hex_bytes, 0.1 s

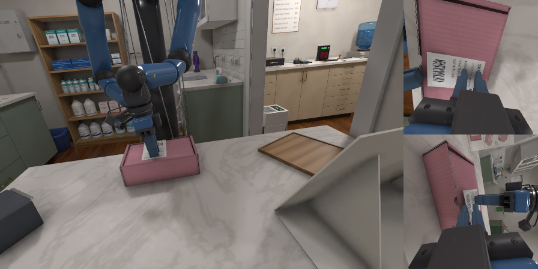R -202 282 653, 47 33 -82, 6 -94 -34, 10. L -173 291 551, 11 99 0, 18 -2 -98, 19. Base. Camera 378, -3 41 91, 100 8 0

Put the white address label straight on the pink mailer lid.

80781974A800800800E4280E774799800800800CCA800800800
